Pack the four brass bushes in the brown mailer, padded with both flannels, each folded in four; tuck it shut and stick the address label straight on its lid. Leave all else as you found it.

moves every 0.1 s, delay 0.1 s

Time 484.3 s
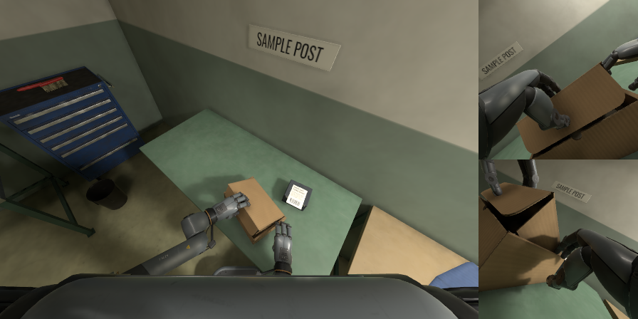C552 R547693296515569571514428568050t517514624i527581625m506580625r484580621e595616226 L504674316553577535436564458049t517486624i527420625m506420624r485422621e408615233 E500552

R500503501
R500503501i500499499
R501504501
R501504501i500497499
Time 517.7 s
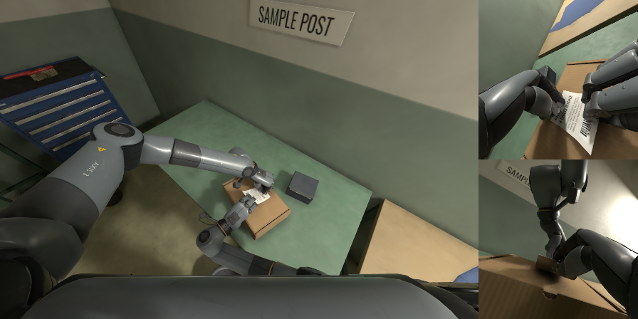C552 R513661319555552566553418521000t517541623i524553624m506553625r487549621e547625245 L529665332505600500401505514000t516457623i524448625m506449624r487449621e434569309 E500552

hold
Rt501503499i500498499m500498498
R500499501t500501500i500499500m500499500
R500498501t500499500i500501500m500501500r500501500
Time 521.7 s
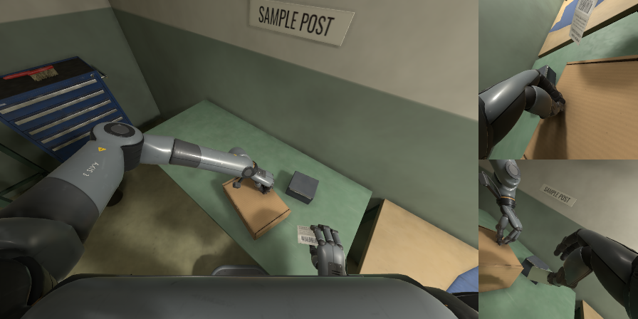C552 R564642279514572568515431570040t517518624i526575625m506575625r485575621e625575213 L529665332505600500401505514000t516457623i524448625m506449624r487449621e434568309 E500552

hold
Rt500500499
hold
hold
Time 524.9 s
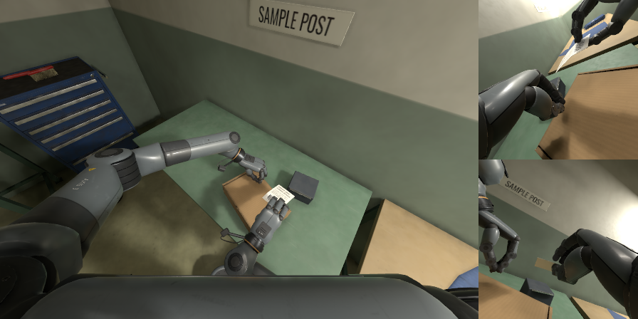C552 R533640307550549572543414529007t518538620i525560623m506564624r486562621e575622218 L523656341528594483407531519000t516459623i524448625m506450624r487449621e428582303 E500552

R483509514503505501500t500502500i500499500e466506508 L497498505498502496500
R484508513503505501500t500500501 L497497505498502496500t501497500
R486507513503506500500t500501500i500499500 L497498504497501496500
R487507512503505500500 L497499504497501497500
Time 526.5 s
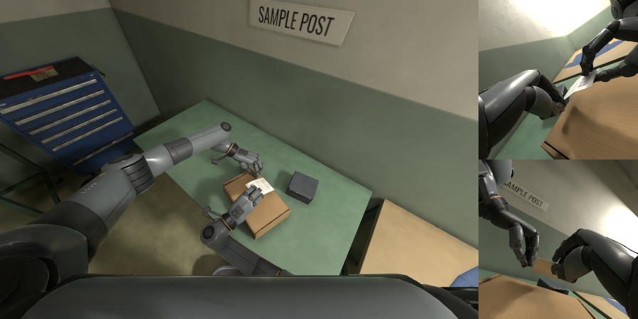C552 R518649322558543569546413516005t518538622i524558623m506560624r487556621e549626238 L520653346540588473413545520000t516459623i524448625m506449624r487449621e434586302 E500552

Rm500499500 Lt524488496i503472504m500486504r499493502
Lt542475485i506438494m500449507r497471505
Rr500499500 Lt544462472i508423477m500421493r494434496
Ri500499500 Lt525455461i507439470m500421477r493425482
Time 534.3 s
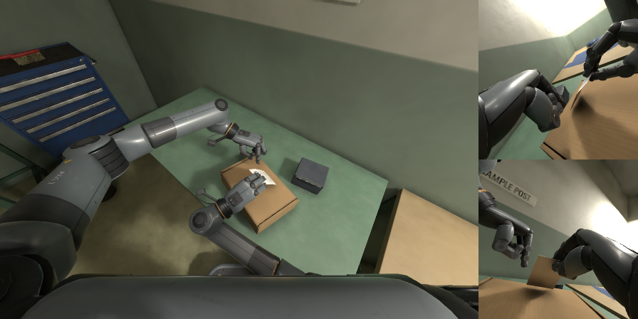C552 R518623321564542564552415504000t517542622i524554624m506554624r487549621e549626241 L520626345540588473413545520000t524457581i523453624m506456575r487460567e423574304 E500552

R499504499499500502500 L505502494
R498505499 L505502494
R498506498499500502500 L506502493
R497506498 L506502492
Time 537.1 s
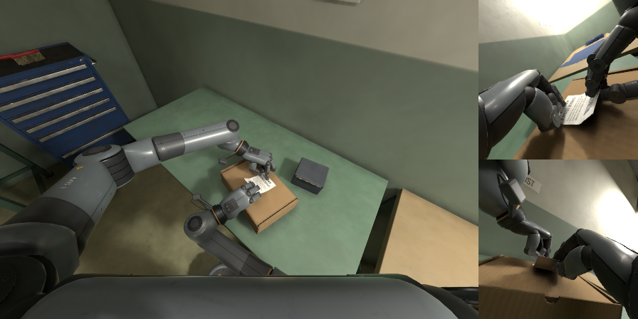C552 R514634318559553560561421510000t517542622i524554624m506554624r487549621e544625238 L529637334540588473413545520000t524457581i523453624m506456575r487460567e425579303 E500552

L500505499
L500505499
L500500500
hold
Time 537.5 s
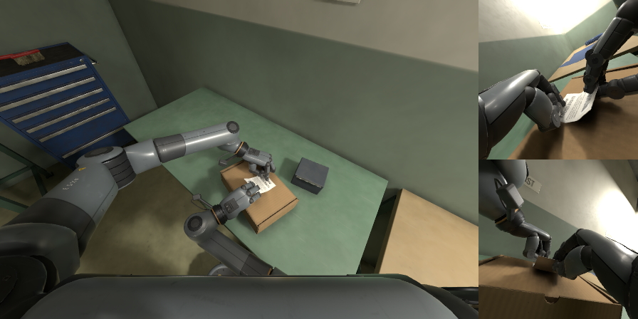C552 R514634318559553560561421509000t517542622i524554624m506554624r487549621e544625238 L529639334540588473413546520000t524457581i523453624m506456575r487460567e425580302 E500552

hold
hold
hold
hold
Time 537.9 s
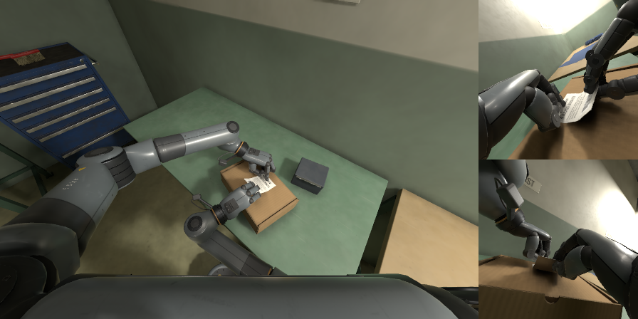C552 R514634318559553560561421510000t517542622i524554624m506554624r487549621e544625238 L529639334540588473413545520000t524457581i523453624m506456575r487460567e425580302 E500552

hold
L500502499
L500503499
Rt502508497i499493497 L501504499
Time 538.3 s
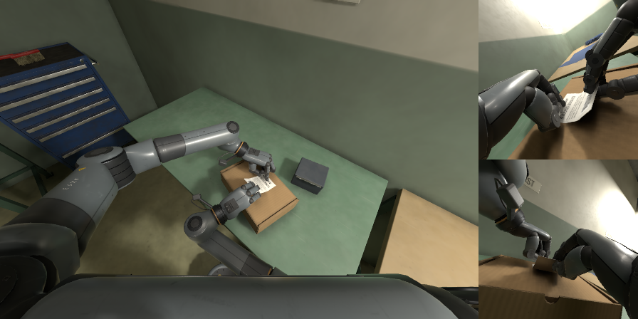C552 R514634318559553560561421510000t517542622i524554624m506554624r487549621e544625238 L529639334540588473413546520000t524457581i523453624m506456575r487460567e425580302 E500552

L501505499
hold
L500505499500500500500i500499500
hold
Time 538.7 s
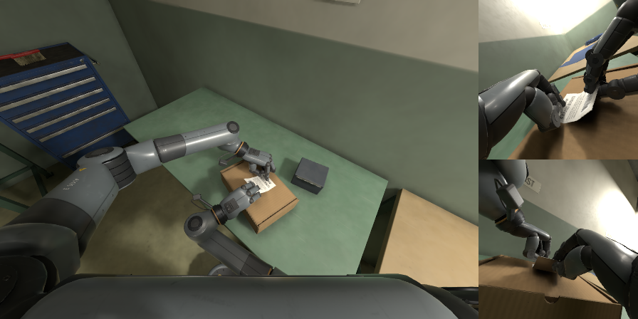C552 R514634318560553560561421509000t517542622i524553624m506554624r487549621e544625238 L530639334540588473413546520000t524457581i523453624m506456575r487460567e425581302 E500552

hold
hold
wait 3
L501505499
hold
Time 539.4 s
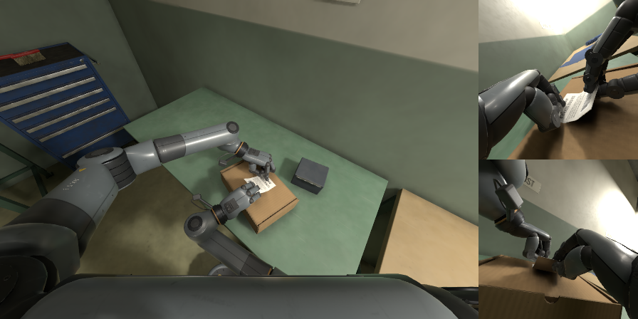C552 R514634318559553560561421509000t517542622i524553624m506554624r487549621e544625238 L529639334540587473413546520000t524457581i523453624m506456575r487460567e425581302 E500552

hold
Rt501507498i500495498m500498499 Li500498500
Rt500502499i500498499m500499499
Rt500499500i500501500m500501500r500501500
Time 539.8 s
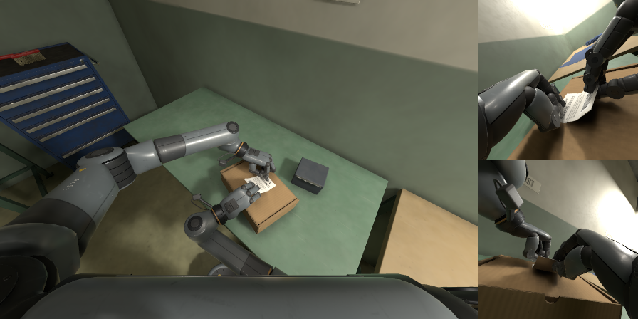C552 R514634318560553560561421509000t517542622i524553624m506554624r487549621e544625238 L530639334540587473414546520000t524457581i523453624m506456575r487460567e425581302 E500552

Rt500498500i500501500m500501500r500502500
Rt500498500i500502500m500502500r500503500 Li500498500
Rt500497500i500503500m500503500r500503500
Rt500494500i501506500m500506500r499507500 Li500497500
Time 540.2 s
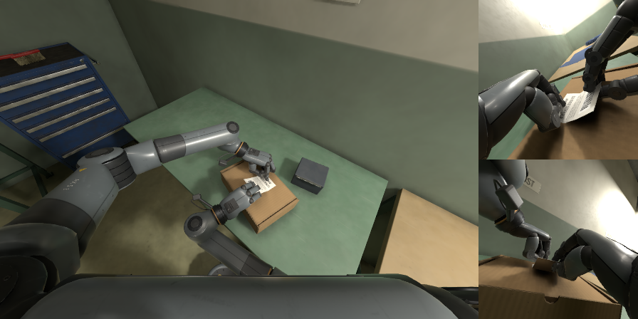C552 R514634318560553560561421509000t517540623i524555624m506556624r487551621e544625238 L530639334540587473414546520000t524457581i523453624m506456575r487460567e425581302 E500552

Rt500488500i501510500m500509500r499513500
Rt500486501i501508501r499511500 Li500496501
Rt501488501i501506501r499509500
Rt502491501 Li500495501
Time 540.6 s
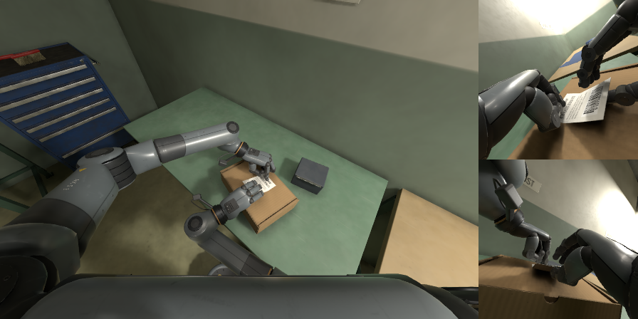C552 R514634318560553560561421509020t515528623i525564624m506565624r486563621e544625238 L529639334540587473413546520000t524457581i523453624m506456575r487460567e425581302 E500552

hold
Rt503497500
Rt504499500 Li501494501
Rt504500500
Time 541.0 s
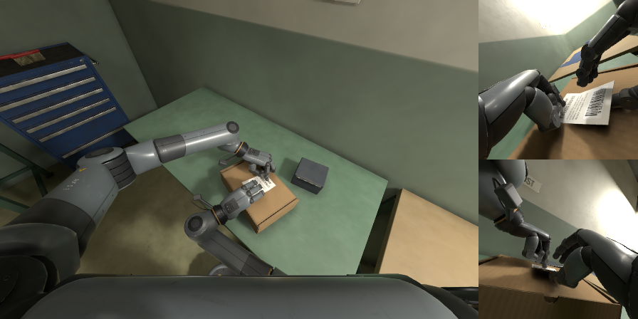C552 R514634318560553560561421509027t515523623i525566625m506565624r486566621e544625238 L529639334540587473413546520000t524457581i523453624m506456575r487460567e425581302 E500552

Rt504501501
Rt503501501 Li501493501
Rt503502501
R498500501500499501500
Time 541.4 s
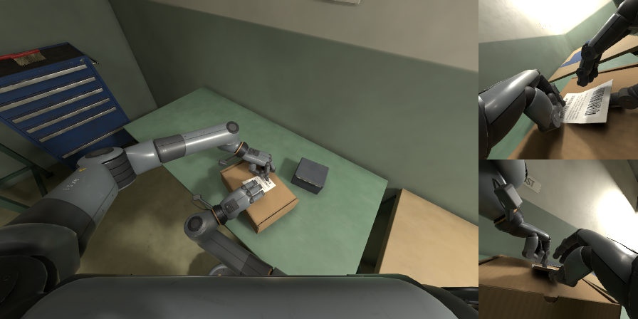C552 R514634318560553560561421510025t517525624i525566625m506565624r486566621e545625238 L529639334540588473413546520000t524457581i524452624m506456575r487460567e425581302 E500552

R497499500500498501500t502502500 Li501493501
R496499498500497501500
R495498497500497501500e503501501 Li501492502
R500500501500500500500e500500500 Li501491502
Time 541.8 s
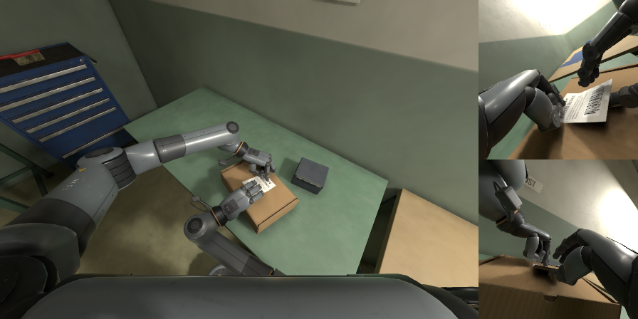C552 R513634317557554562561422511023t518527624i525566625m506565624r486566621e545625237 L529639334540587473413546520000t524457581i524452624m506456575r487460567e425581302 E500552

R501499502500500500500t501500499 Li501493501
Rt499500500 Li501493502
Rt498500500 Li500495501
Li501494501
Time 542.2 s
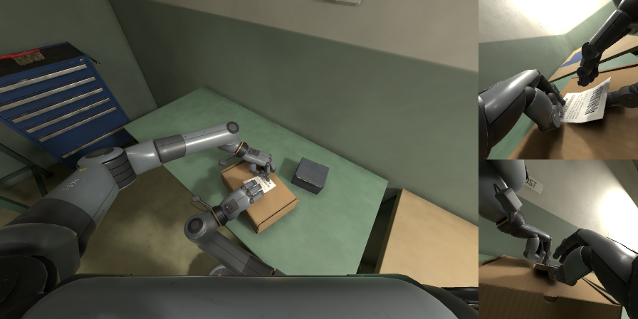C552 R514633317557554562561422512022t518527624i525566625m506565624r486566621e546625237 L530639334540587473413546520000t524456581i524450625m506456575r487460567e425581302 E500552

Li500495501
hold
R498500499500498501500
R496499496499496501500e507501502
R496499495499495501500e510502504
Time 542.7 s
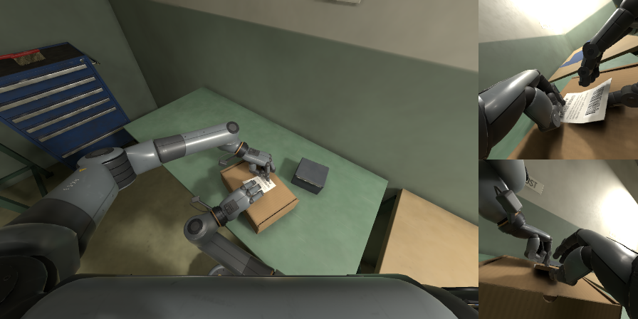C552 R513633317555554563562422513022t517527624i525566625m506565624r486566621e546625237 L530639334540587473414546520000t524456581i524450625m506456575r487460567e425581302 E500552

R497500495499496501500e509501502
R496499495499496501500e505501496
R497499494499495501500e503500490
R498498493498496501500e503500487
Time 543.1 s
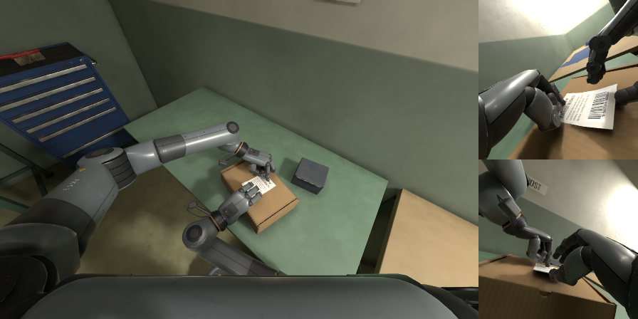C552 R511633315550556566561423518022t517527624i525566625m506565624r486566621e549626237 L530639334540587473414546520000t524456581i524450625m506456575r487460567e425581302 E500552

R500498493498497501500e502500486 Li500495501
R501497493496497501500e501500485 L501505499
R503497493495498500500e501499484
R505497492494499500500e501498483
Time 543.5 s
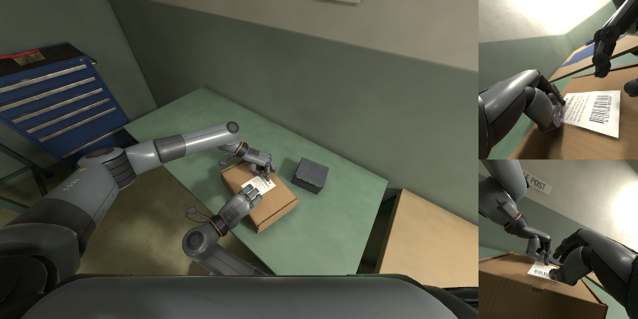C552 R510632311546560565562425525022t517527624i525566625m506565624r486566621e550626231 L530639334540587473414546520000t524456581i524450625m506456575r487460567e425581302 E500552

R507496491494499500500e502498482
R508496490493499500500 Li500496501
R508496490493499500500
R509497492493499500500
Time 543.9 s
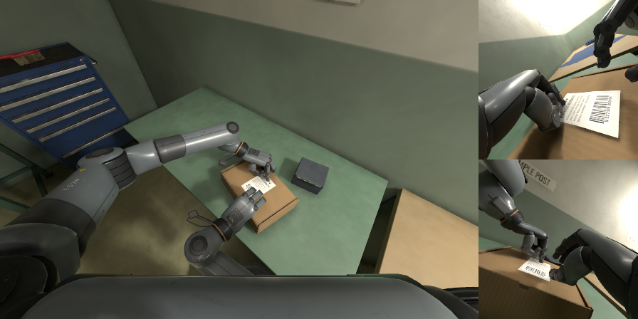C552 R513630307545566560561428534022t517527624i525566625m506565624r486566621e551625224 L530639334540587473414546520000t524456581i524450625m506456575r487460567e425581302 E500552

R510497493493498500500
R512499495493497500500
R515500498494496501500
R517501500494496501500
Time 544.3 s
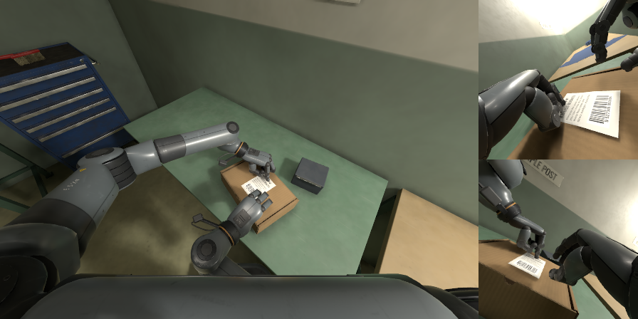C552 R518630304542573554560433544022t517527624i525566625m506565624r486566621e555624219 L530639334541587473414546520000t524456581i524450625m506456575r487460567e425581302 E500552

R517501501494496501500
R517502501495497501500
R516502501495497501500
R516502502495497501500
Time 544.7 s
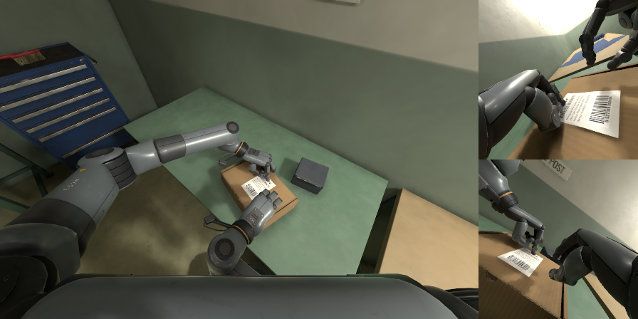C552 R525631304538578550558438552022t517527624i525566625m506565624r486566621e562623215 L530639334541587473414546520000t524456581i524450625m506456575r487460567e425581302 E500552

R515502502495497501500
R514502501495497501500 Li500497500
R513501501495497501500
R512501501496497500500
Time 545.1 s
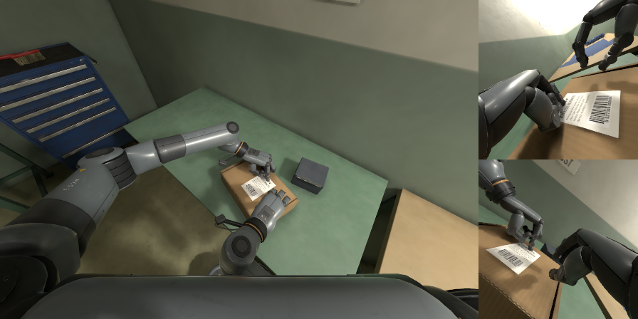C552 R531631304534582545557443560022t517527624i525566625m506565624r486566621e568622212 L530639334541587473414546520000t524456581i524450625m506456575r487460567e425581302 E500552

R511501501496497500500 Li500498500
R509502501496497501500
R507502501497498501500
R506505501497498501500 Li500497500
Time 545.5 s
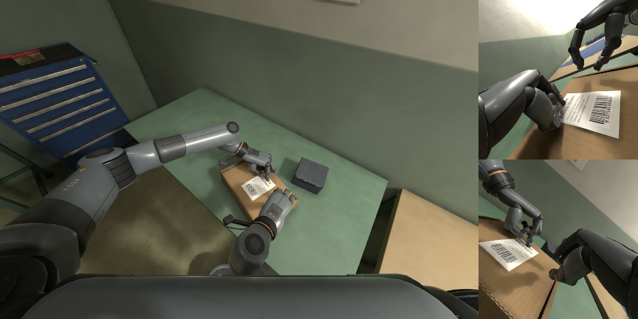C552 R535632304532585542554448566022t517527624i525566625m506565624r486566621e572621210 L530639334541587473414546520000t524456581i524451624m506456575r487460567e425581302 E500552

R504508501497498501500
R502506501498499500500
hold
hold
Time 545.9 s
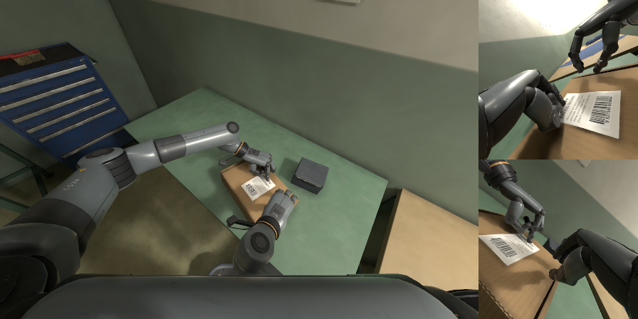C552 R536634305530587539553450569022t517527624i525566625m506565624r486566621e574620209 L530639334540587473414546520000t524456581i524451624m506456575r487460567e425581302 E500552

hold
R501502500 Li500497500
R501504500 Li500496500
R500505501
R500505501
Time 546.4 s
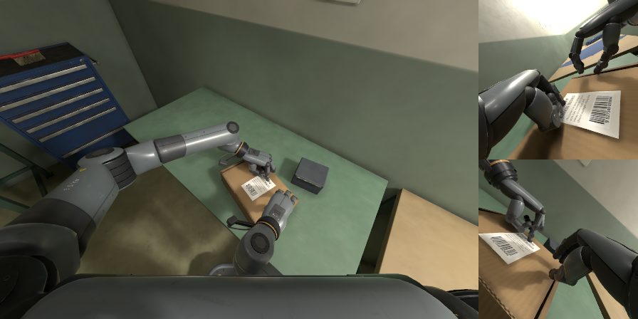C552 R536635304530587539553450569022t517527624i525566625m506565624r486566621e575620209 L530639334540587473414546520000t524456581i524451624m506456575r487460567e425581302 E500552

R500504500
R501504500
R501505501
R501500501
